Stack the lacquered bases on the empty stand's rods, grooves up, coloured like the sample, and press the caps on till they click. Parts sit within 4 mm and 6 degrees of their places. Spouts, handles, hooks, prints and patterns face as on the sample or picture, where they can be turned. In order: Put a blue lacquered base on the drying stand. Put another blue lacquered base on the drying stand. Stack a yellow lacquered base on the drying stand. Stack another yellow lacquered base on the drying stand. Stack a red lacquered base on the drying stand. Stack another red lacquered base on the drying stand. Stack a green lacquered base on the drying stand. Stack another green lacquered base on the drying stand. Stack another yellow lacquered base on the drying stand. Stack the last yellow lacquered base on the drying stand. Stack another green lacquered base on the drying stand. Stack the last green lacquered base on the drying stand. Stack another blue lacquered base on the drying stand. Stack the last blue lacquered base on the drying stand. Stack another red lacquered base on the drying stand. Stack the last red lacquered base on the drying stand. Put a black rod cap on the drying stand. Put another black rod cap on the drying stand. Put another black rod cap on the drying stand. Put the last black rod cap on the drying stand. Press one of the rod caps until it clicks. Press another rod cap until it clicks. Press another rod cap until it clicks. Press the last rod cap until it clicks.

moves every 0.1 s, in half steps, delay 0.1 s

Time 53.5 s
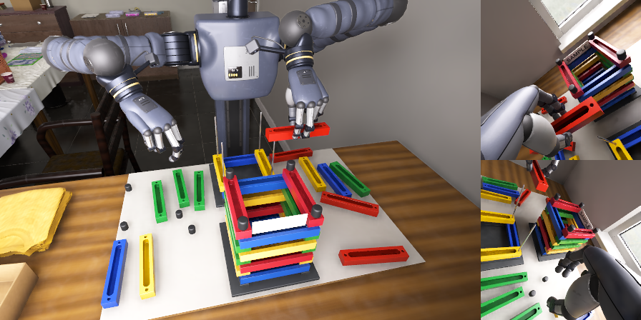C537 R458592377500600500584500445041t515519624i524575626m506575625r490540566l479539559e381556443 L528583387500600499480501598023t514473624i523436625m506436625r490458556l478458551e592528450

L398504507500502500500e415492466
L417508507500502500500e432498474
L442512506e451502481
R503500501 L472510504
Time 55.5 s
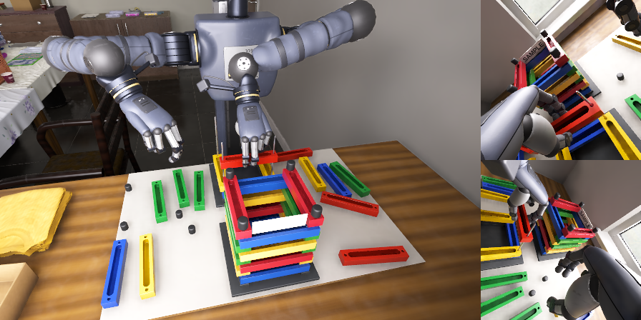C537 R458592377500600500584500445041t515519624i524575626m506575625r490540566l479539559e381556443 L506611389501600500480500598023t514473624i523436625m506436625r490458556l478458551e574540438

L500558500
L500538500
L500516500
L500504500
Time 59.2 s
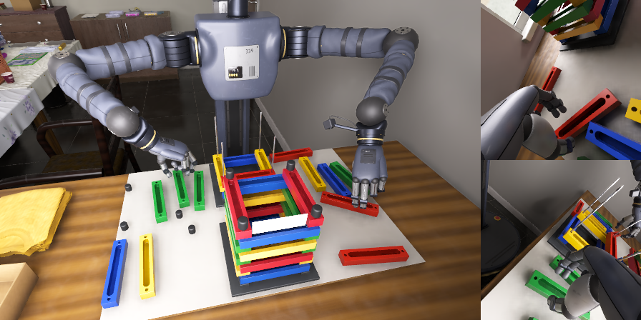C537 R456630404500600500595500531036t515521624i524572625m506572626r490540566l478539560e377568446 L580630378519598492538500592042t515482624i523425626m506425626r490460566l479461560e624557467

hold
R499502498 L500514500
R498508497 L499530498
R499518498 L499534498
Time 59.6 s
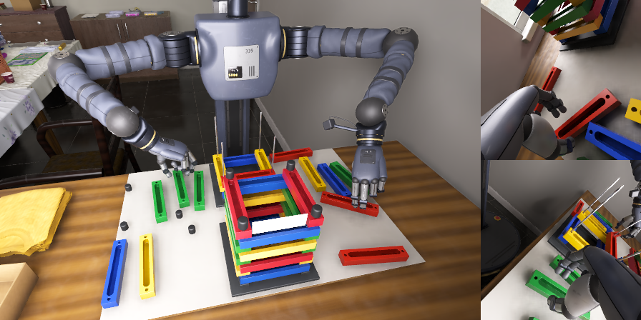C537 R455630404500600500595500531036t515521624i524572625m506572626r490540566l478539560e377568446 L580632378519598492538500592042t515482624i523425626m506425626r490460566l479461560e624559466

R500526500 L500528500
R500528500 L501516502
R500524500
R500514500 L500500500
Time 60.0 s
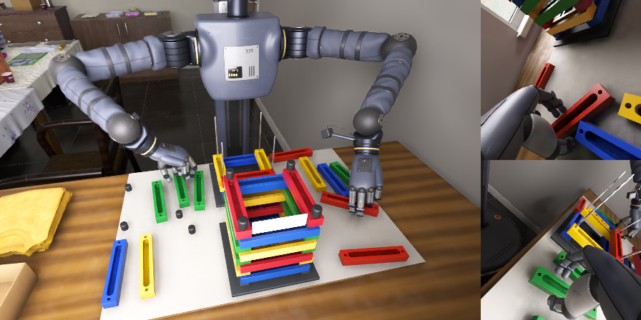C537 R455635404500600500595500531036t515521624i524572625m506572626r490540566l478539560e378569446 L580637378519598492538500592042t515482624i523425626m506425626r490460566l479461560e623561465

hold
hold
hold
Lt500491500i500509500m500509500
L498500501499500498500t500488500i500512500m500513500
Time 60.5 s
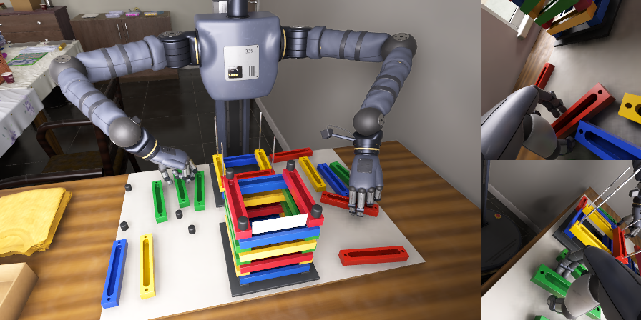C537 R455637404500600500595500531036t515521624i524572625m506572626r490540566l478539560e378570446 L580637378519598492538500592039t515480625i524426626m506426626r490460566l479461560e623561465

Lt500488500i500513500m501513500
Lt500490500i500506500m500507499
Lt500495498i500503499m500503498
Lt501485495i499506497m499507496r500499498l500500498
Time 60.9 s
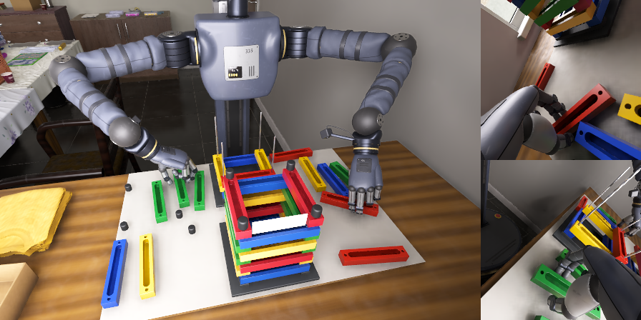C537 R455637404500600500595500531036t515521624i524572625m506572626r490540566l478539560e378570446 L580637378520598492538500592024t515474626i524435626m506435627r490460566l479461560e623561465

Lt503477492i498511496m500511495r500500497l501500497
L500496500t503475491i498512496m500512494
L500470500t503475492m500513495r500500497l501499497
L495442503501500502500m499513495r500500497
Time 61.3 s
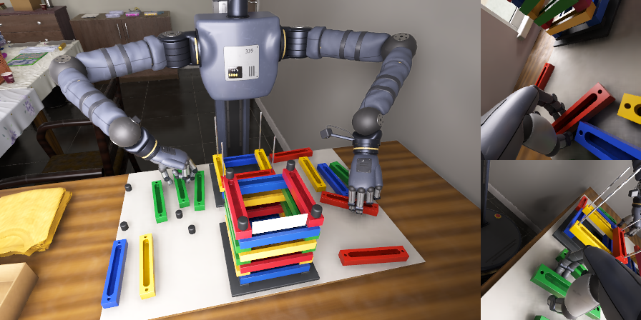C537 R455637404500600500595500531036t515521624i524572625m506572626r490540566l478539560e378570446 L580636378520598492538500592023t515473624i524435625m507435625r490460563l479461557e623561465

L471428518501494502500l500500498e500462507
L446428534500488500500r500500497l500500498e494458501
L428432543500484500500e486458492
L418440546500482500500r500499497l500499498
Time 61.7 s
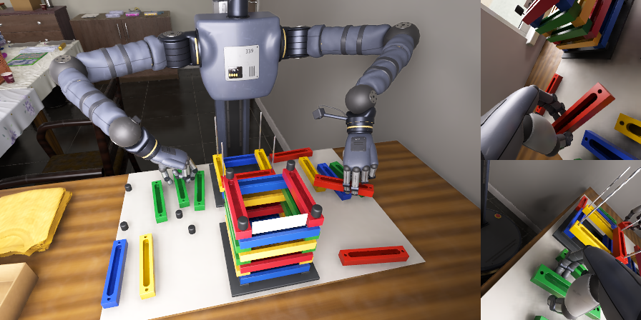C537 R455637404500600500595500531036t515521624i524572625m506572626r490540566l478539560e378570446 L570620384520598493531500595023t515473624i523435625m506436625r490460559l479460554e623552466

L417444548500480500500
L418446549502480499500
L418446549502482499500r499499499l500499498
L416446550500482500500
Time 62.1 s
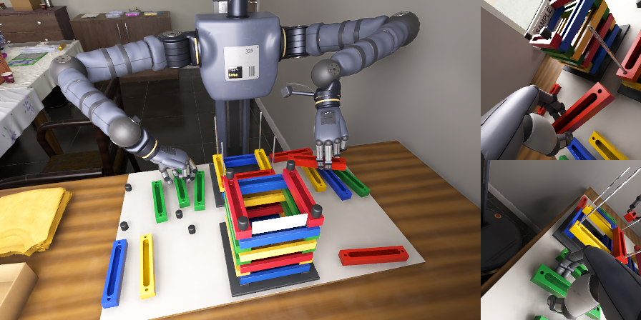C537 R455637404500600500595500531036t515521624i524572625m506572626r490540566l478539560e378570446 L555610393521598496519500598023t515473624i523435625m506436625r490459557l479459553e618546462

L416444550501482502500e441448466
L418444549501482502500r500499499e432444467
L418444549502480499500e426446468
L416446550502480499500e421448472
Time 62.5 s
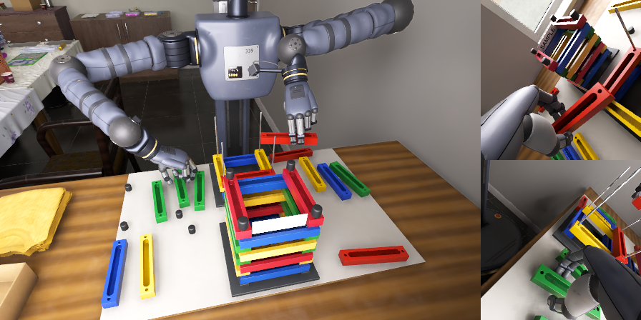C537 R455637404500600500595500531036t515521624i524572625m506572626r490540566l478539560e378570446 L535596405521598499503501600023t515473624i523435625m506436625r490458556l478459551e602533454

L416448550500482500500e417448477
L416450550500482500500e412450480
L414456551501482502500e408456485
L416468550503482501500
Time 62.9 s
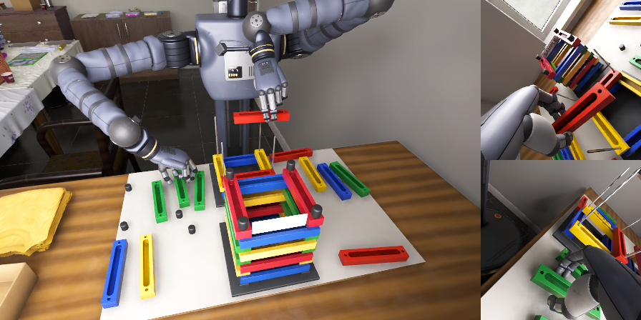C537 R455637404500600500595500531036t515521624i524572625m506572626r490540566l478539560e378570446 L519586415521598501491501600023t515473624i523435625m506436625r490458556l478459551e588525450

L433490540502486499500
L453508527500490500500
L478512514
hold
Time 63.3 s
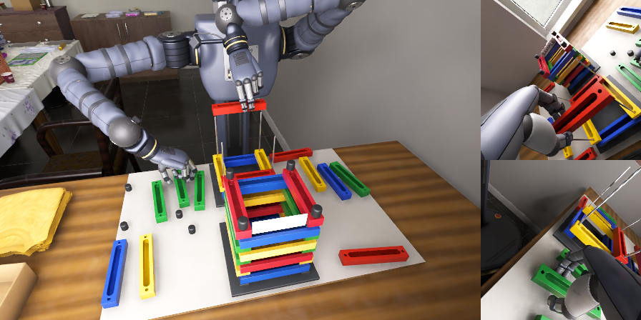C537 R455637404500600500595500531036t515521624i524572625m506572626r490540566l478539560e378570446 L505585423521598504481500598023t515473624i523435625m506436625r490458556l478459551e570520447

hold
hold
L500502500501502502500
L500508500
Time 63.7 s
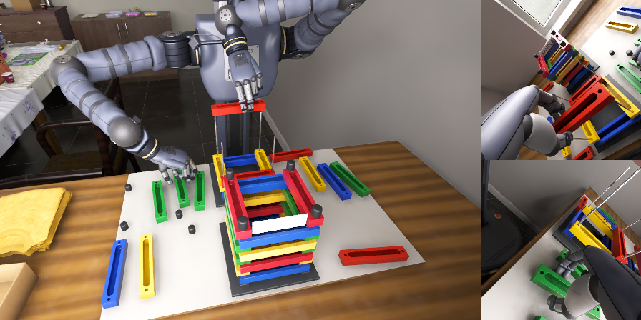C537 R455637404500600500595500531036t515521624i524572625m506572626r490540566l478539560e378570446 L506585423520598504482500598023t515473624i523435625m506436625r490458556l478459551e570520447

L501514502
L501520502500502500500
L500526500
L500532500t501475491m499512495r500499499
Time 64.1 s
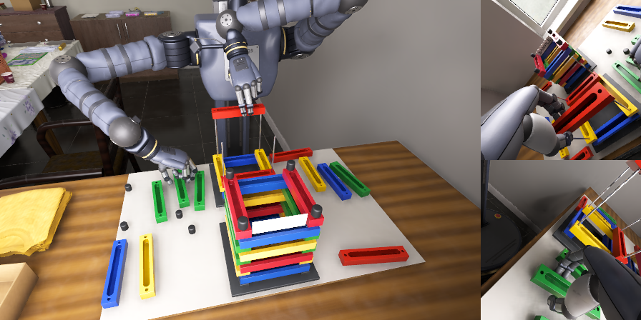C537 R455637404500600500595500531036t515521624i524572625m506572626r490540566l478539560e378570446 L505590423520598504483500599023t515473624i523435625m506436625r490458556l478459551e570522446

L500550500
L500570500
L502582499e482534478
L503586501e479536478
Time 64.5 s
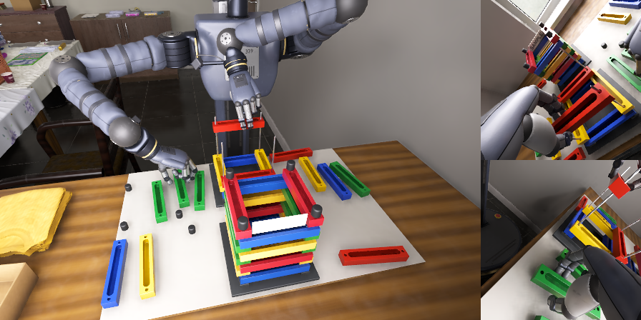C537 R455637404500600500595500531036t515521624i524572625m506572626r490540566l478539560e378570446 L505601423520598504483500599022t515473624i523435625m506435625r490457556l478459551e569526443

L501582502e479540478
L498576501e484554475
L500558500e497562476
L502538499e499546484
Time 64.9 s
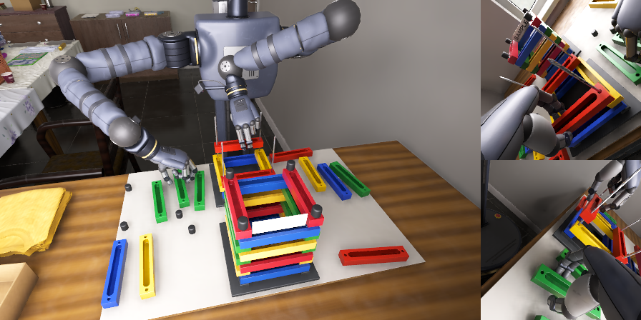C537 R455637404500600500595500531036t515521624i524572625m506572626r490540566l478539560e378570446 L505620423520598504483500599022t515473624i523435625m506435625r490457556l478459551e565539436

L501518502
L501504502
hold
L500498500
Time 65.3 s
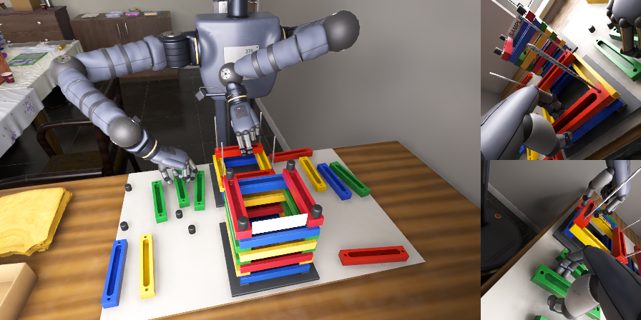C537 R455637404500600500595500531036t515521624i524572625m506572626r490540566l478539560e378570446 L506622423520598504483500599022t515473624i523435625m506435625r490457556l478459551e565541435

Rt500505500i500496500m500495500 Lt501481495i499509498m500509497
Rt500513500i500489500m500487500 Lt500494499i500503499m500503499
Ri500489500 L500500500501500497500t500501500i500499500m500499500
Rt500501499i500499500m500499499 Lt500502500i500498500m500498500
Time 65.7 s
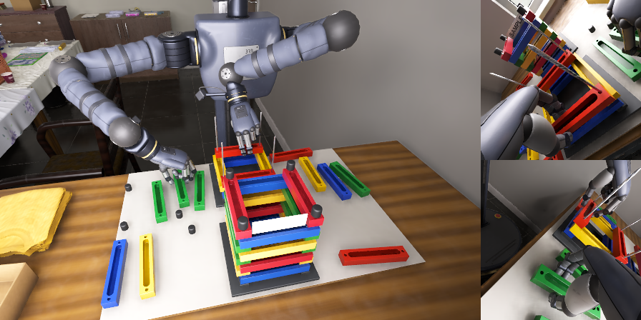C537 R455637404500600500595500531025t515527625i524566626m506566626r490540566l478539560e378570446 L506622423520598504483500599024t515474625i524435625m506435626r490457556l478459551e565541436

Rt501510497i499499499m500498497r500500498l501500499 L500494500t500503500i500497500m500497500
Rt502520493i499495497m499494495r500500497l501500497 L500470500501500502500t500504500i500496500m500496500
R500496500t502524492i499491497m499490495 L501442497499500503500t500504500i500495500m500494500r500502504l500500503
R501472502t502521493i499490497r500500497 L506418487499504503500r500501503l500501503
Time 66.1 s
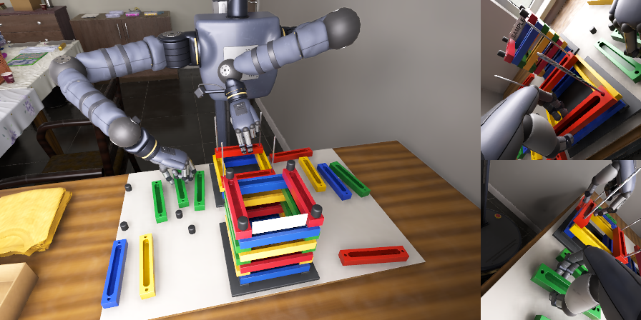C537 R455637404500600500595500531023t515529624i524567625m506567625r490540564l479539557e378570446 L506616423520598504483499599033t515478624i524430625m506430626r490457556l478459551e566538437

R501446502t502522493i498488497m500487496r500500497l501500498 L511406472499508503500t500501500m500498499r500502507l501502506
R506420501l501500498 L516410447500516504500r500501504l500501503
R511404503500502500500m500488496r500500497l500500498 L523424427499522506500l501502503e564478526
R521396503i499489497l500500498 L530440413500526507500r500500502l501501503e564492523
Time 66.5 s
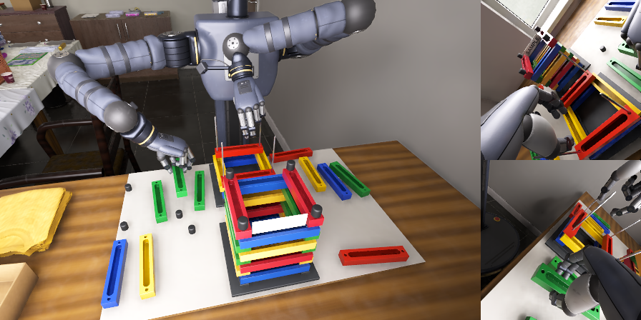C537 R456624404500600500595500531022t515529624i523566625m506566625r490540561l479539555e377568447 L508599414518598502492499600036t515479624i524428626m506428625r490459562l478460556e574532441

R528398504500502500500 L534450408500528507500r500500502
R538402507500504500500r500501497l500501498e512466485 L544456411499532510500r500500502l500500502
R544406510500504500500 L556464420499534510500r500500502
R554410511500504500500 L575476443501536509500
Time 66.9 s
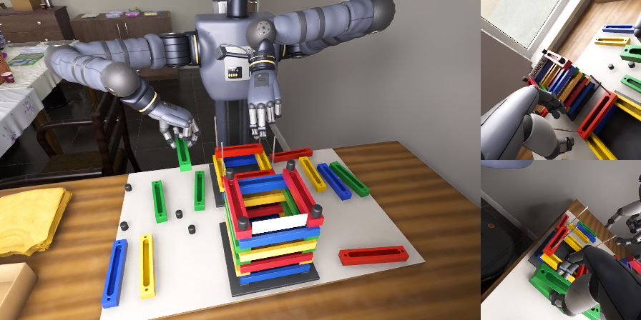C537 R463600406500600500596500528022t515529624i523566625m506566625r490541558l479540553e380560444 L517588393511599499517499599036t515479624i524428626m506428625r490460565l479461559e593535447

R564418512500504500500r500501499l500501498 L590488467501536509500l500500501e593536543
R578432515500504500500 L601504496501534509500r500500501e600540558
R589446518500504500500 L607514516503532508500e600546569
R595468520500506500500t501522493r499501499l500501500 L607520527503532508500e593550576
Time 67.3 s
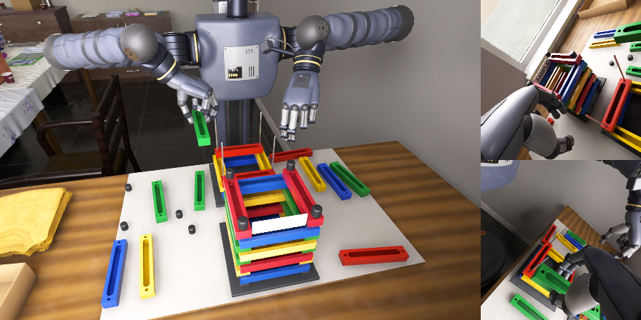C537 R480585409500600500597500525022t515529624i523566625m506566625r490541557l478541551e389552435 L538588390505600498541500591036t515479624i524428626m506428625r490460566l478461560e613544458

R600486520 L600520532503528508500e579548578
R602496519502504499500 L579518528503522505500e555536562
R602500519502504499500 L557514519502516503500
R602502519499504498500 L530508510503510501500
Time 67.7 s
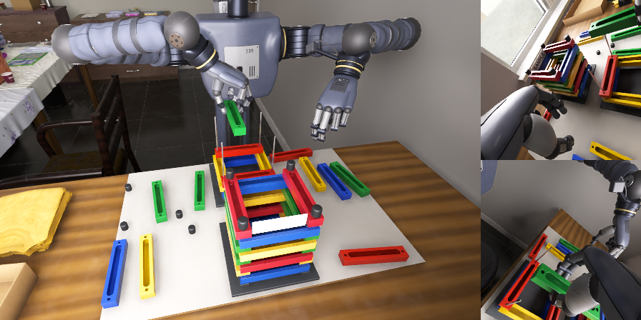C537 R499583412499600500598501522022t515528624i523566625m506566625r490542556l478542551e399547427 L554591396500600499555500584036t515479624i524428626m506428625r490460566l478461560e625551470

R596504518499504498500e577472468
R575508514499504498500e560478479
R550512511
R523510507
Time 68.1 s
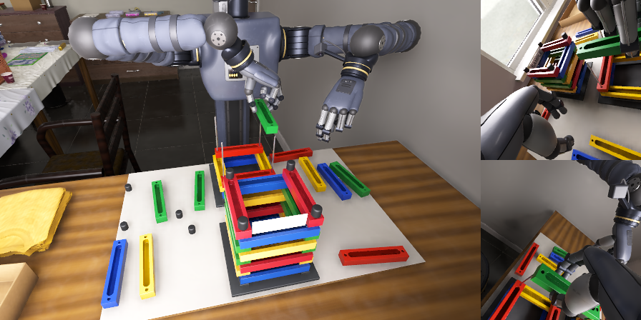C537 R517584416499600500598500519022t515528624i523566625m506566625r490542556l478542551e415542420 L557592397500600500557500582036t515479624i524428626m506428625r490460566l478461560e627553473

hold
hold
hold
R498500501497500499500
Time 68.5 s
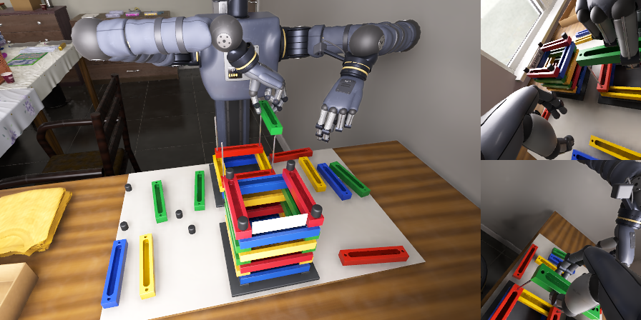C537 R519585416500600500598500519022t515528624i523566625m506566625r490542556l478542551e418542419 L557592397500600500557500582036t515479624i524428626m506428625r490460566l478461560e627553472

R497502499497498499500
R497506499497498499500
R497510499
R497516499
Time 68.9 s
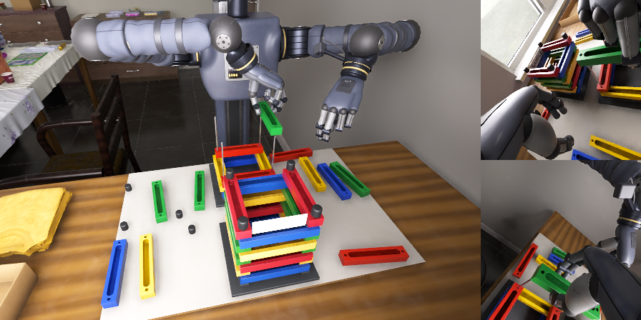C537 R519586416500600498598500520022t515528624i523566625m506566625r490542556l478542551e417542419 L557592397500600500557500582036t515479624i524428626m506428625r490460566l478461560e627553472

R498522501
R500530500
R500540500
R500562500e499520494
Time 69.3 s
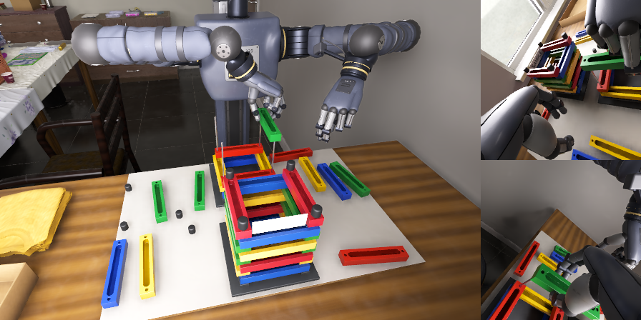C537 R519593416500600498598500520022t515528624i523566625m506566625r490542556l478542551e416545418 L557592397500600500557500582036t515479624i524428626m506428625r490460566l478461560e627553472

R500582500e500526493
R500590500
R498586501
R500566500
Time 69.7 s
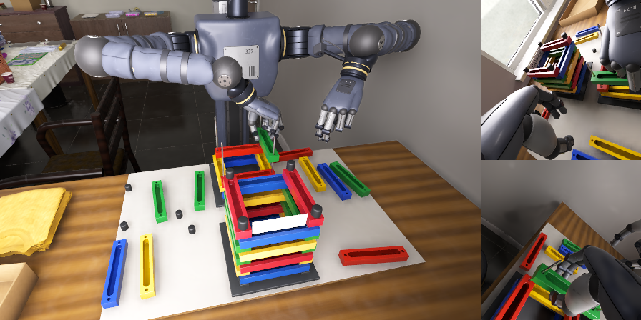C537 R519611416500600498598500520022t515528624i523566625m506566625r490542556l478542551e417553416 L557592397500600500557500582036t515479624i524428626m506428625r490460566l478461560e627553472

R500544500
R500520500
hold
hold
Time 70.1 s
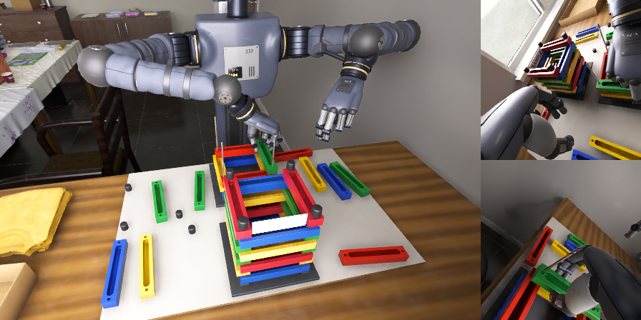C537 R519617416501600498598500520022t515528624i523566625m506566625r490542556l478542551e417556416 L557592397500600500557500582036t515479624i524428626m506428625r490460566l478461560e627553472

Rt501512497i500495499m500494498
Rt501500500i500499500m500499500
Rt500499500i500502500m500501500
R500496500t500498500i500503500m500503500
R500474500t500497500i500504500m500504500
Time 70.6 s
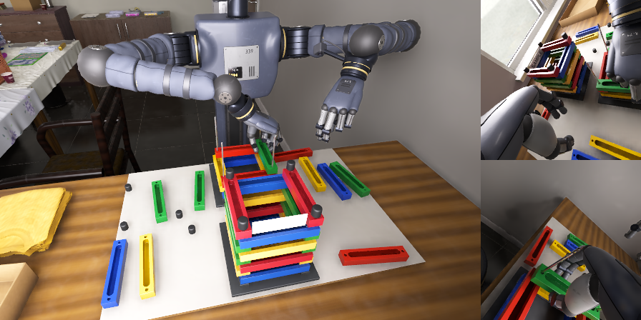C537 R519617416501600498598500520025t515526624i524567625m507567626r490542556l478542551e417556416 L557592397500600500557500582036t515479624i524428626m506428625r490460566l478461560e627553472

R498446497t500492500i500507500m500508500r500499502l500499501e497470507
R484426482497500499500t500493500i500505500m500506500r500499504l501498505
R469416465494498499500l500499503 L495498503
R456418452492498498500i500501500r500499506l501499506 L476494510500506500500
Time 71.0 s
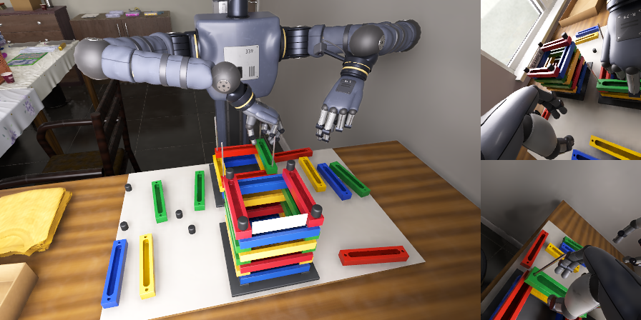C537 R516605413501600497598500520040t515519624i524574625m507574626r490541559l478540554e413550418 L557592397500600500557500582036t515479624i524428626m506428625r490460566l478461560e627553472

R451424444492498498500l501499504 L451488519500512500500
R446430437492498498500r500499505e468486520 L426484530500520500500
R442438435490498499500r500500502e472484520 L411482535500524500500
R438454431489498497500r500500502l500500501 L404480539500524500500
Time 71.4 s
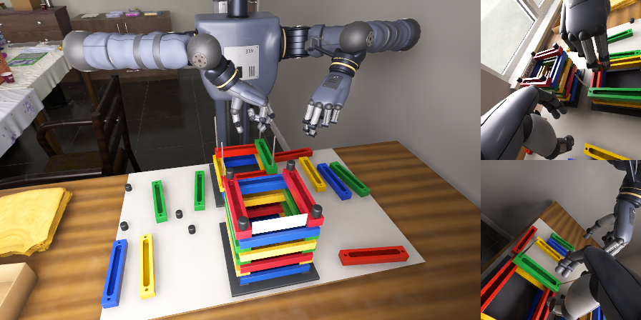C537 R507590402502600491598500522041t515519624i524574625m507575625r490540564l479539558e408548422 L547590400500600500564500577036t515479624i524428626m506428625r490460566l478461560e624551469

R434474425489498497500l500500501 L403482537500524500500e463476460
R432500422489498497500 L401490531500526500500e455478455
R434522421490498499500 L400500525500528500500e445486447
R436540424490498499500 L398510514500528500500e440498441
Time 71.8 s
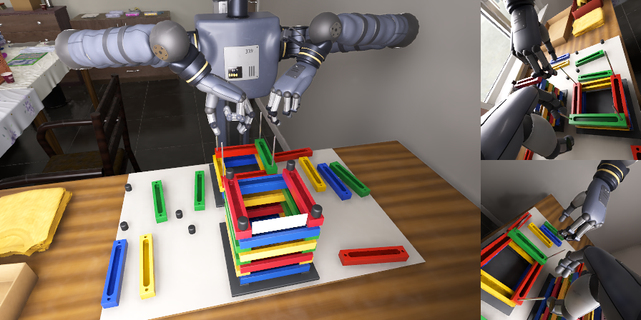C537 R491585384505598482597499523041t515518624i524574625m507575625r490540566l479539559e400551425 L524586409501600500579499561036t515479624i524428626m506428625r490460566l478461560e613546457

R439552429490498499500 L400520506499528503500e435506442
R440560431489498497500 L402534498501528502500e431516442
R441560433489498497500 L407544490500528500500e427524444
R441558433490498499500 L410550481500526500500e425534448
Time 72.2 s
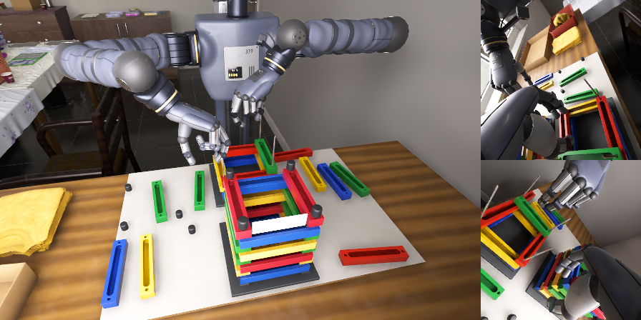C537 R480595370507597476597500525041t515518624i524574625m507575625r490540566l479539559e398557426 L505590410500600500589499546036t515479624i524428626m506428625r490460566l478461560e602547447

R443558432490500499500 L414554476499524503500e424540453
R443558432491500496500 L419558475499524503500
R443558432491498496500 L422560478498524501500
R441560433490498499500 L429566481498522501500
